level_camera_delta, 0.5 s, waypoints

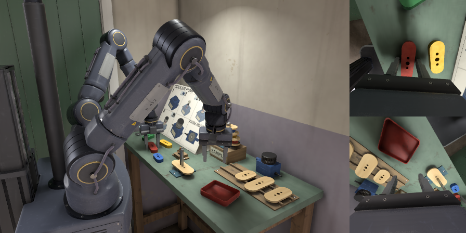R 134 421 848, 3 98 20, -99 -1 16, 58. L -124 513 1186, 0 100 0, 95 0 30, 45. Base. Camera 528, -1 29 96, 100 2 0

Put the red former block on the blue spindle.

R623519471483578508500 L500500500500500500455 B500500500
